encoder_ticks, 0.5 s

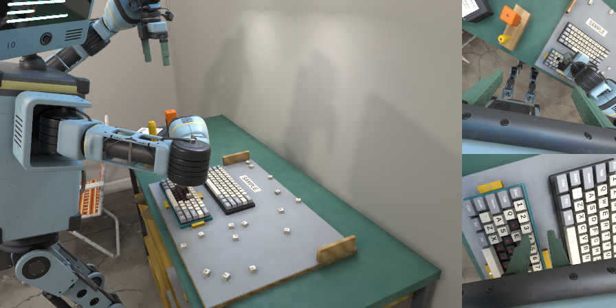R joints 88 58 -84 122 74 -77 -8, 413 -229 926, 12 13 -98, 95 -32 7, 28. L joints 135 -7 -73 57 -71 115 -107, 426 -70 1317, 0 0 -100, 0 -100 0, 110. Torso joints 478. Base. Camera -163 -1144 1516, 58 70 -43, 75 -66 -5
3049,2707,1088,3433,2885,1174,1961,28,3589,1968,1217,2696,1239,3359,828,110,478,0,0,2048

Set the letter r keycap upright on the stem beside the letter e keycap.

3064,2817,1106,3248,3001,1203,1707,28,3587,1969,1217,2697,1239,3358,827,110,478,0,0,2048
